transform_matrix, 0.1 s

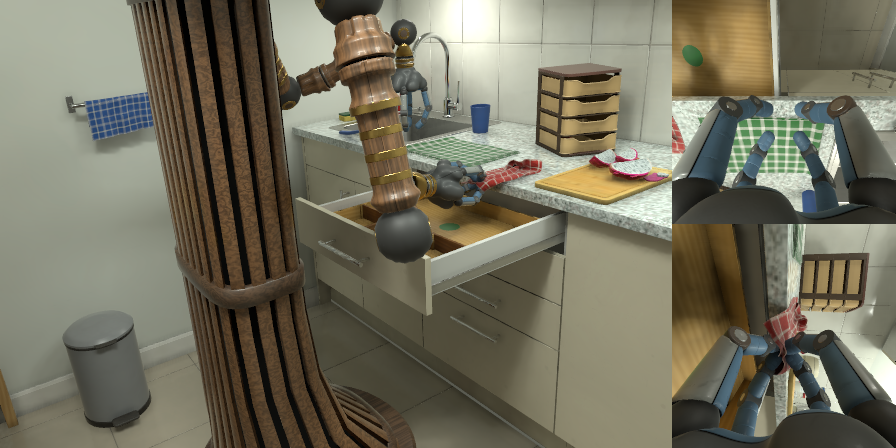R 609 -32 912, 98 1 -17, 13 -71 70, 7, tips 0 -16 173, 10 0 171, 2 11 171, -11 -3 171. L 638 315 1028, 0 0 -100, -71 71 0, 50, tips 0 35 179, 35 0 179, 0 -35 179, -34 0 179. Base. Camera -528 -1170 1413, 47 81 -35, 84 -53 -8
right matrix: 0.118 0.127 0.985 0.609 0.707 -0.707 0.006 -0.032 0.697 0.695 -0.173 0.912; gripper: 0.007; thumb: 0.000 -0.016 0.173; index: 0.010 0.000 0.171; middle: 0.002 0.011 0.171; ring: -0.011 -0.003 0.171
left matrix: -0.707 -0.707 -0.001 0.638 -0.707 0.707 -0.004 0.315 0.003 -0.002 -1.000 1.028; gripper: 0.050; thumb: 0.000 0.035 0.179; index: 0.035 0.000 0.179; middle: 0.000 -0.035 0.179; ring: -0.034 0.000 0.179
base: 0.000 0.000 0.000

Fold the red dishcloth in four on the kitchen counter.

right matrix: 0.119 0.127 0.985 0.606 0.707 -0.707 0.006 -0.032 0.697 0.695 -0.174 0.912; gripper: 0.000; thumb: 0.000 0.003 0.161; index: -0.013 0.000 0.153; middle: 0.000 -0.013 0.153; ring: 0.013 0.000 0.153
left matrix: -0.707 -0.707 -0.001 0.638 -0.707 0.707 -0.004 0.315 0.004 -0.002 -1.000 1.028
